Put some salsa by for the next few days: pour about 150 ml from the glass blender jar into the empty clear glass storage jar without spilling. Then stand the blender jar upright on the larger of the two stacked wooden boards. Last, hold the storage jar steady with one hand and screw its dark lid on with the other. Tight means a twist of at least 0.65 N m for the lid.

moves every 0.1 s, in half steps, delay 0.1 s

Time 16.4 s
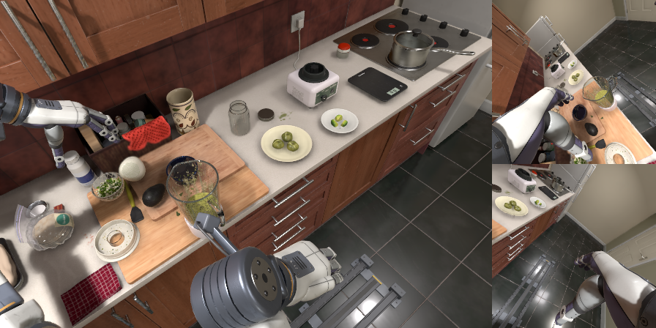C550 R510629294500600500581500559096t515488623i521606624m504606625r487607622l472604602e517610206 L407613359500600500419500442096t515512623i521394624m504394625r487393622l472396602e333622323

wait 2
L504502499500500498500e497498496
L511506493499500496500e491496489
L517510490499500492500e486494480
L520514486498500488500e479494471
L520518484494498483500e474494465
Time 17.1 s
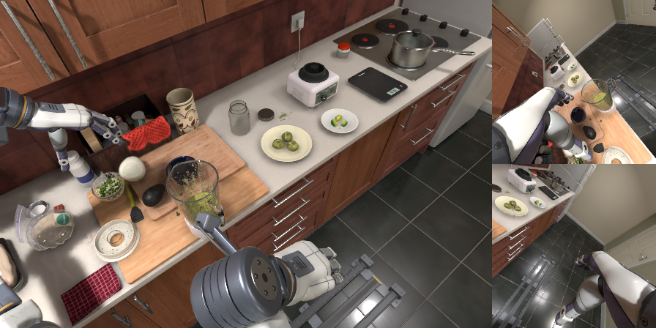C550 R510630294500600500581500559096t515488623i521606624m504606625r487607622l472604602e517611206 L411615357505600499419504442096t515512623i521394624m504394625r487393622l472396602e331621320

L520522484491496479500e469496458
L518526486489494474500e468500454
L514528488486492470500e464506449
L507530489482488467500e462510447
L501528492480486467500e464514449
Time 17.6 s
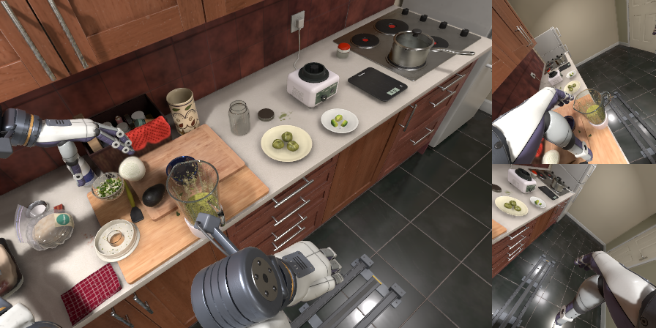C550 R510630294500600500581500559096t515488623i521606624m504606625r487607622l472604602e517611206 L415622353528595489425515436096t515512623i521394624m504394625r487393622l472396602e322621308

L497526496480486467500e466516451
L494520499482486469500e471518456
L494516501485486474500e476516463
L494512503489488478500e481514471
L496508501492492485500e488510480
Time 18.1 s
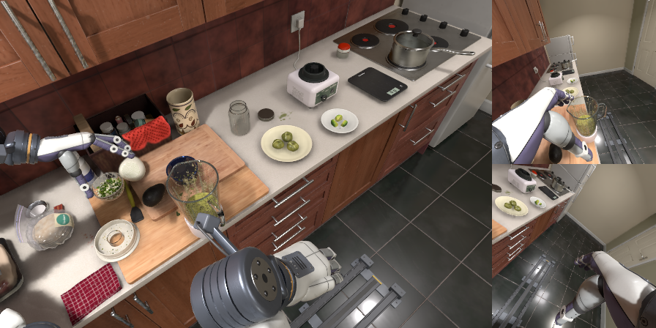C550 R510629294500600500581500559096t515488623i521606624m504606625r487607622l472604602e517610206 L415626353552583481438522425096t515512623i521394624m504394625r487393622l472396602e315626298

Le495504491
L500502500
hold
hold
hold
hold
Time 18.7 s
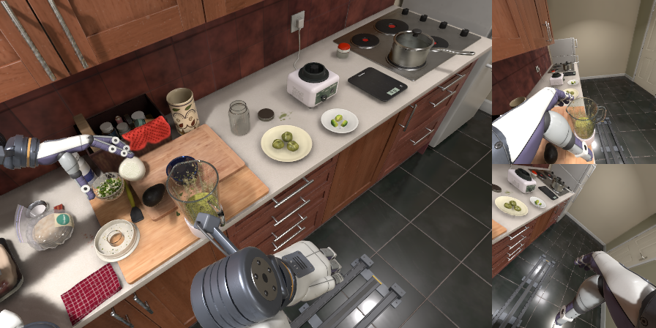C550 R510629294500600500581500559096t515488623i521606624m504606625r487607622l472604602e517610206 L415627353555581480440522424096t515512623i521394624m504394625r487393622l472396602e314626296

B501500502
B503500506
B506500510
B508500514
B510500518
B513500521
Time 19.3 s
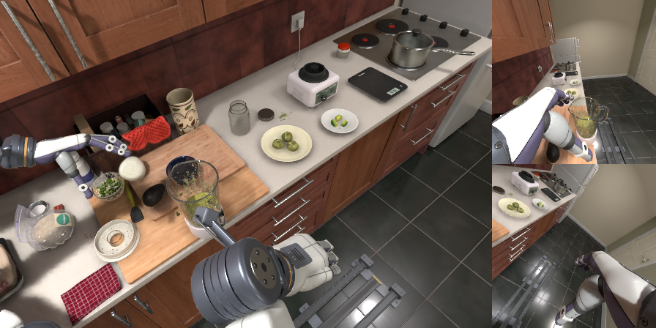C550 R510629298501600500579500561096t515488623i521606624m504606625r487607622l472604602e519610210 L413627354556581482442523422096t515512623i521394624m504394625r487393622l472396602e314626295

B516500525
B518499529
B520498532
B524498536
B527497540
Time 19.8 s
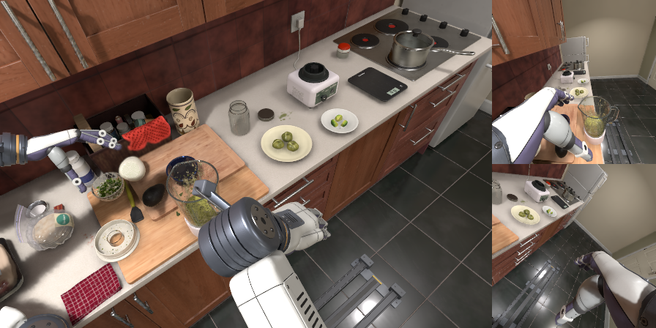C550 R508629314501600500572500569096t515488623i521606624m504606625r487607622l472604602e528610230 L406627360557581488451523416096t515512623i521394624m504394625r487393622l472396602e314626290

B530496543
B533494546
B537492549
B540491552
B543488554
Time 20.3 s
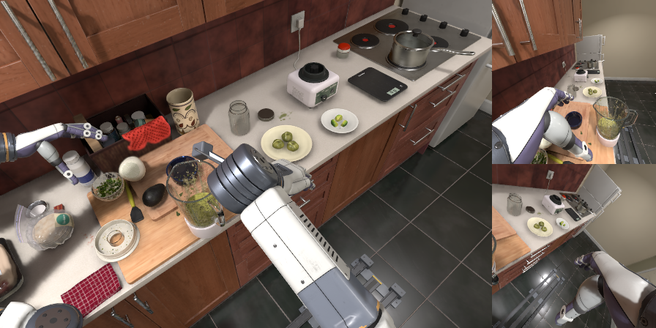C550 R505629339501600500559500580096t515488623i521606624m504606625r487607622l472604602e540610261 L397627367559581498466523409096t515512623i521394624m504394625r487393622l472396602e319626282

B546485557
B548482559
B551478562
B553475564
B555471566
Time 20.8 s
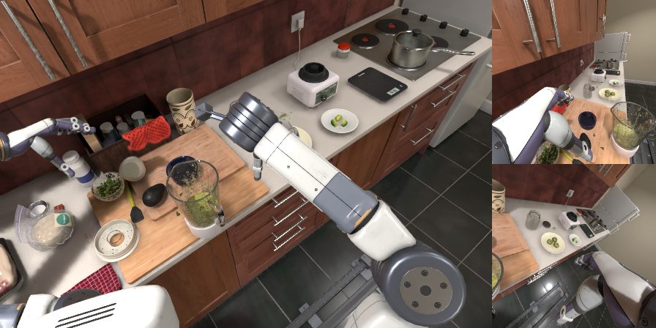C550 R502629369501600500541500591096t515488623i521606624m504606625r487607622l472604602e554610301 L390627372558581511486523404096t515512623i521394624m504394625r487393622l472396602e334626272

B555467567
B556462568
B557457571
B556454570
B555450573
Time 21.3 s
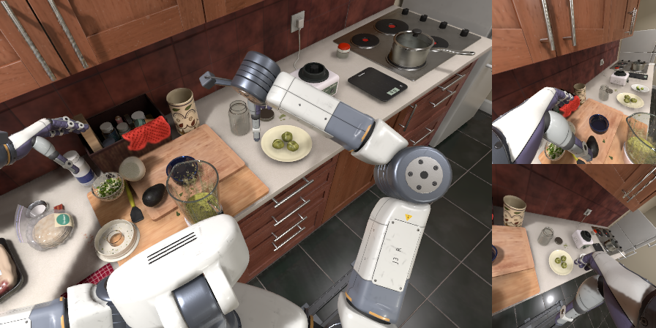C550 R500629396501600500519500598096t515488623i521606624m504606625r487607622l472604602e565610337 L390627374554581524509523403096t515512623i521394624m504394625r487393622l472396602e356626264

B552446572
B550442573
B547440573
B545437574
B540435573
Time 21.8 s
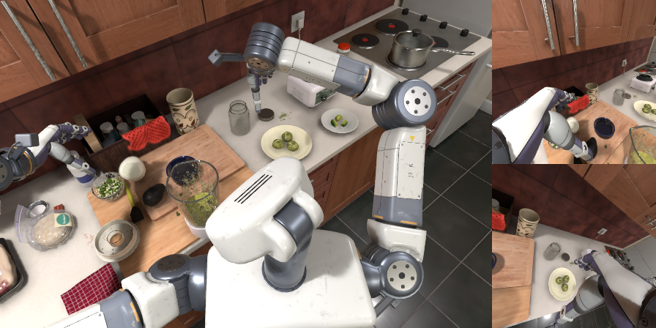C550 R497629424500600500489500599096t515488623i521606624m504606625r487607622l472604602e577610391 L399627370544581539537523410096t515512623i521394624m504394625r487393622l472396602e403626254

B536433572
B532432572
B528432572
B524433570
B519435568
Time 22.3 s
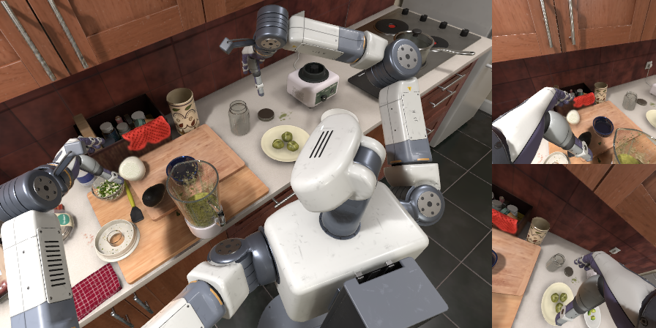C550 R495629438500600500463500593096t515488623i521606624m504606625r487607622l472604602e583610427 L415626360533581549560523423096t515512623i521394624m504394625r487393622l472396602e451626248

B514437567
B511439566
B508442563
B504444561
B501447560
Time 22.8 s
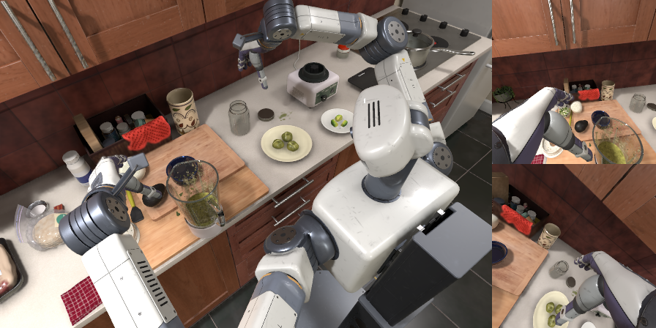C550 R495629442500600500441500581096t515488623i521606624m504606625r487607622l472604602e583610451 L436627347520581555577523440096t515512623i521394624m504394625r487393622l472396602e498626246

B499452557
B498455555
B496458553
B494462549
B494466546
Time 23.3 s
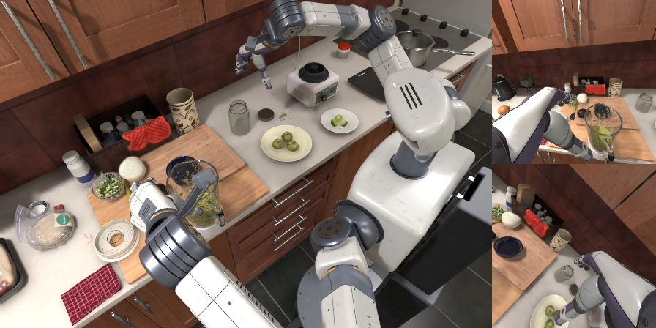C550 R495630439500600500426500567096t515488623i521606624m504606625r487607622l472604602e580610464 L457627333508581558587522457096t515512623i521394624m504394625r487393622l472396602e537626246

B494470543
B493473540
B493476537
B493480533
B494483529
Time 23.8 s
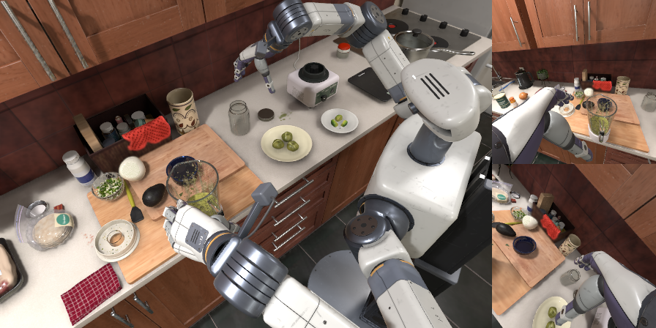C550 R496629432500600500416500555096t515488623i521606624m504606625r487607622l472604602e576610469 L475627322499581559593523471096t515512623i521394624m504394625r487393622l472396602e565626248

B495485525
B495487522
B495490519
B496493514
B498495510
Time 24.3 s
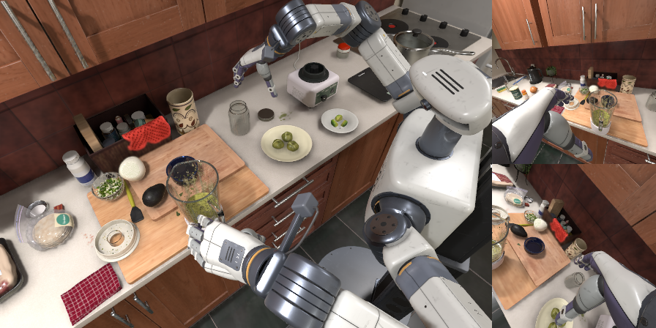C550 R496630427500600500412500548096t515488623i521606624m504606625r487607622l472604602e573610470 L485627315494581558595522479096t515512623i521394624m504394625r487393622l472396602e580626249

B499496506
hold
hold
hold
hold
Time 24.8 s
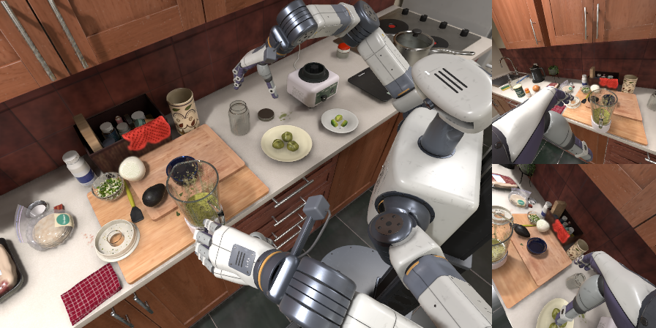C550 R497630426500600500411500546096t515488623i521606624m504606625r487607622l472604602e573610471 L486627314493581558595522480096t515512623i521394624m504394625r487393622l472396602e582626249

hold
hold
hold
hold
hold
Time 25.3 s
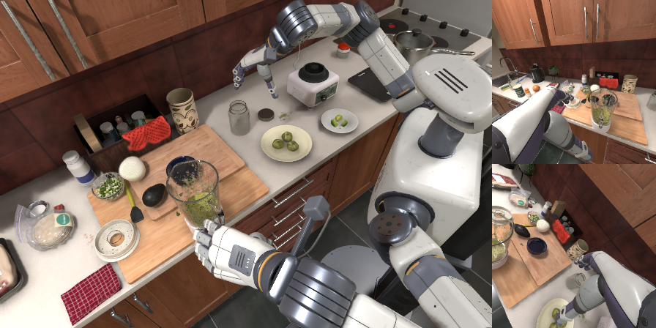C550 R497629426500600500411500546096t515488623i521606624m504606625r487607622l472604602e573610471 L486627314493581558595522480096t515512623i521394624m504394625r487393622l472396602e582626249

hold
hold
Re500496502 Le502496498
R500502500 L500502500
Re499490508 Le504490497
Re499488510 Le504486497
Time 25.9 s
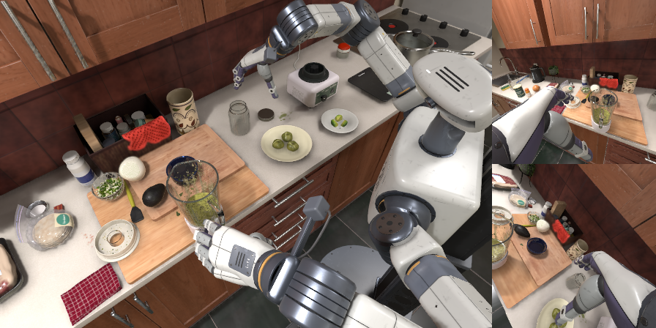C550 R497630426500600501411500546096t515488623i521606624m504606625r487607622l472604602e572610471 L486627314493581558595522480096t515512623i521394624m504394625r487393622l472396602e582625249

Re499484510 Le506482497
Re499484510 Le506482497
Re499480512 Le506478497
Re497478512 Le507476495
Re496478514 Le509474495
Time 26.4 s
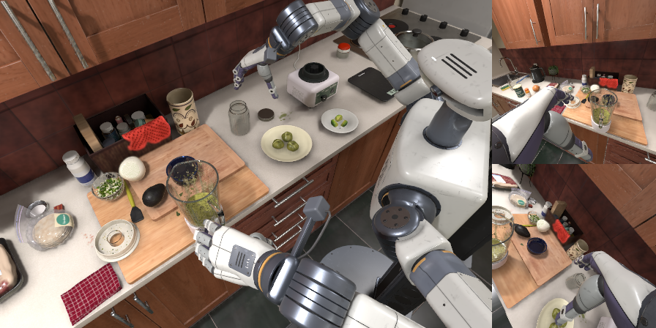C550 R497630426500600500411500546096t515488623i521606624m504606625r487607622l472604602e572605474 L486627314493581558595523480096t515512623i521394624m504394625r487393622l472396602e584620248

Re496476514 Le508472497
Re497474512 Le508470497
Re497474512 L500502500e508468497
Re497474512 Le506468497
Re497474512 Le506466497
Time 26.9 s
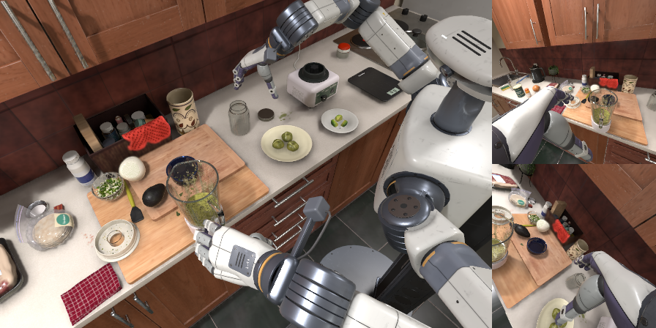C550 R497630425500600500411500546096t515488623i521606624m504606625r487607622l472604602e571600476 L486627314493581558595522480096t515512623i521394624m504394625r487393622l472396602e585614247

Re495474509 Le506466497
Re495474509 Le506464497
Re495474509 Le504464499
Re495474507 Le504466499
Re495476507 Le502466498
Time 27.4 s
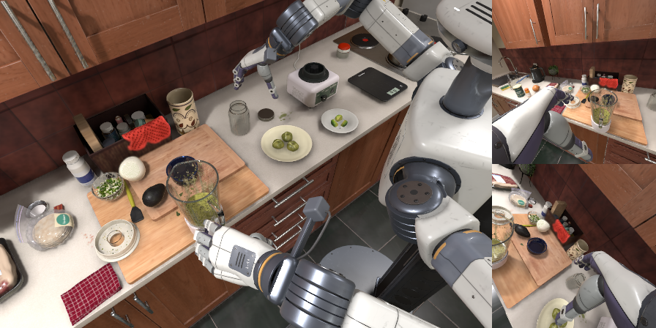C550 R497630425500600500411500546096t515488623i521606624m504606625r487607622l472604602e570591479 L486627314493581558595523480096t515512623i521394624m504394625r487393622l472396602e587604246

Re495476507 Le502466498
Re495476507 L500498500e500464498
R500500502e495474507 Le500464498
Re495476505 Le500466498
Re496480503 Le498472498
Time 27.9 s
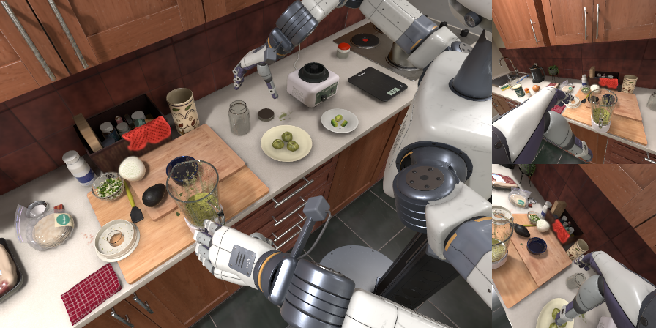C550 R497630426500600500411500546096t515488623i521606624m504606625r487607622l472604602e569585481 L486627314493581558595522480096t515512623i521394624m504394625r487393622l472396602e587595246

R500500500e496486503 Le498478498
Re496490501
hold
R500498500e498492500 L500498500e500488500
hold
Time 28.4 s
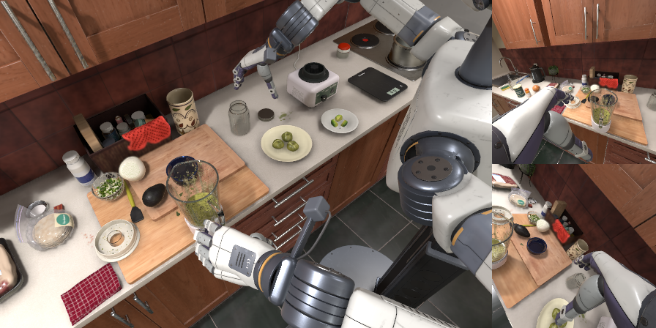C550 R497630426500600500411500546096t515488623i521606624m504606625r487607622l472604602e568583482 L486627314493581558595522480096t515512623i521394624m504394625r487393622l472396602e587591245

hold
hold
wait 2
Lt509495502i500496498m500499500
Lt540471500i501488494m500489498r500496499l500499499
Lt558440485i504472483m500473493r498485494l497496497
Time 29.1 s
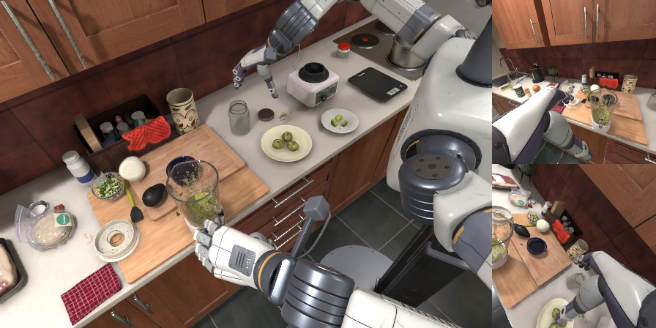C550 R497630426500600500411500546096t515488623i521606624m504606625r487607622l472604602e568582482 L486627314493581558595522480096t517511623i521394624m504394625r487393622l472396602e587590245

Lt546417465i505465474m500466486r497477489l493488491
Lt504415453i505472477m500473485r496474484l490483485
Lt481442466i502487487m500485489l491485485
Lt484475484m501491492l494490488
Lt491492496i500503502m501496496l497496494
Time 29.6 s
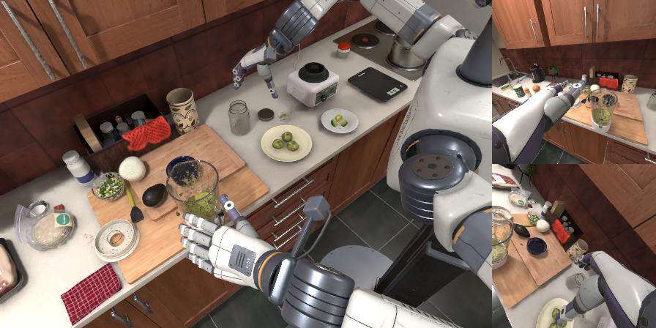C550 R497630426500600500411500546096t515488623i521606624m504606625r487607622l472604602e568582482 L486627314493581558595522480030t564401577i526359600m504353608r483362605l462381590e587590245

Lt498499500i499521511m500511507r500505503l499498498
Lt501502502i498543511m500538514r502524511l502511507
Lt502503503i497549502m500552506r503546508l505531511
Lt503503502i498534493m500545496r503547498l506542505
Lt504503501m500525494r502533491l505536494
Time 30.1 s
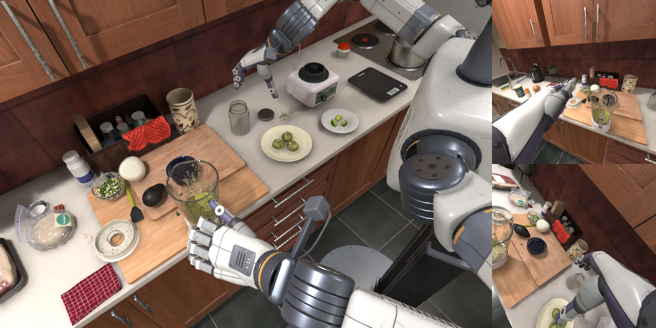C550 R497629426500600500411500546096t515488623i521606624m504606625r487607622l472604602e568582482 L486627314493581558595522480000t561401578i523409611m505398617r486399615l465403599e587590245

Lt503503502i500505497m500511497l502520493
Li500503498m500505498
Lt500501501l501503499
R503504504 L498504502502498498500i500501499l501501499
R509510511 L494510503502494496500
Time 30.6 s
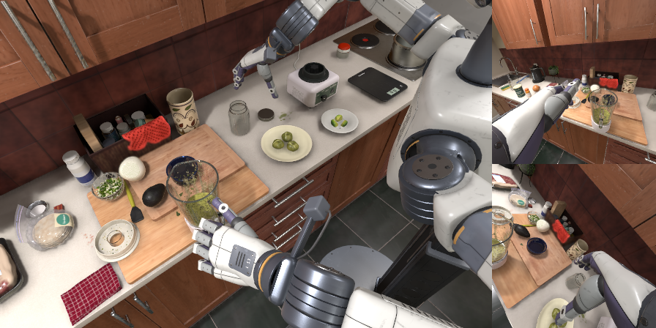C550 R497629426500600500411500546096t515488623i521606624m504606625r487607622l472604602e568582482 L486627314493581558595522480000t564404580i523420605m505416611r487422606l468431592e586590245

R517522522500498500500 L487522510505486491500
R526532534 L480532516510480487500
R532542546500498500500 L475542521514474484500
R536544551500496500500 L471546523515472480500
R538548551 L469550522515470480500
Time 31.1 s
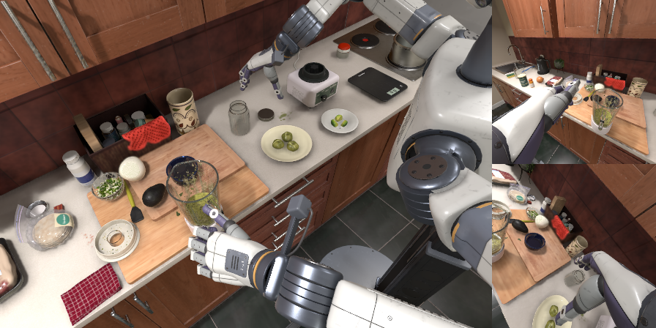C550 R502636432500600501411499545096t515488623i521606624m504606625r487607622l472604602e573586488 L482633317492577563599515494000t564404580i523420605m505416611r487422606l468431591e581582247

R538548551500496500500 L467550522515468480500
R536548551500496500500 L467550524516468482500
R538548551 L466552526516468484500
R538548551500496500500 L464554530518468488500e383454564
R538548551 L462556531517466492500e382482554
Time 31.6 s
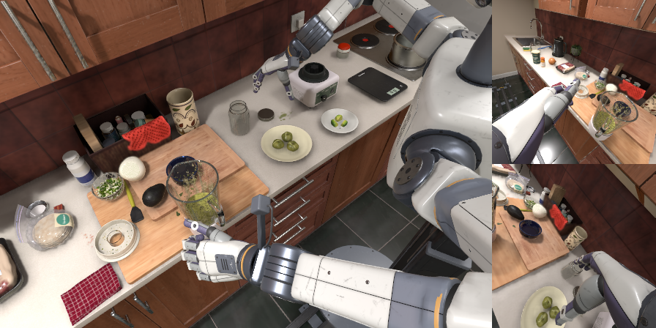C550 R512649446500600500409499542096t515488623i521606624m504606625r487607622l472604602e589596501 L473646324485569571597495525000t564404580i523420605m505416611r487422606l468431591e552558264

R538548549500496500500 L461550535518470502500e391514537
R538548549 L463542536514474516500e401542516
R538548551500496500500 L472530531513478526500e420566494
R538548551 L483520524512482532500e441584474
R540548549500496500500 L496514516514482534500e461598461
